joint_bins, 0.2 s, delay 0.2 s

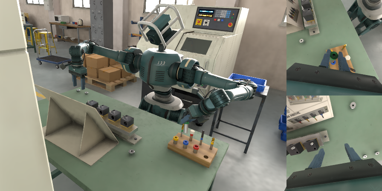R joints 115 62 -104 103 -77 96 41, 439 -313 182, 0 -1 -100, 0 -100 1, 66. L joints 92 84 -85 98 -50 96 -101, 362 356 170, -17 -60 -79, -88 45 -15, 25. Torso joints 366. Base. Camera 1121 612 631, -76 -51 -41, -57 82 6

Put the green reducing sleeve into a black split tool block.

128 128 128 128 128 128 128 152 141 109 124 164 105 108 154 30 128 128 128 128
